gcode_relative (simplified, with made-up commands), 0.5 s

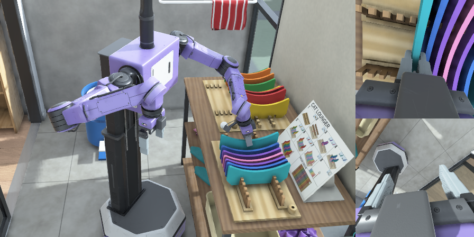R 329 -429 419, 0 0 -100, 0 -100 0, 94. L 547 103 126, 26 17 -95, 56 -83 1, 15. Base. Camera 838 -1285 1244, -35 73 -59, 89 46 4

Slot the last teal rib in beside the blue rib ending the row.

T2 G91 G1 X1.4 Y-2.7 Z-9.1 A0.0 B0.0 C0.0 S6.2
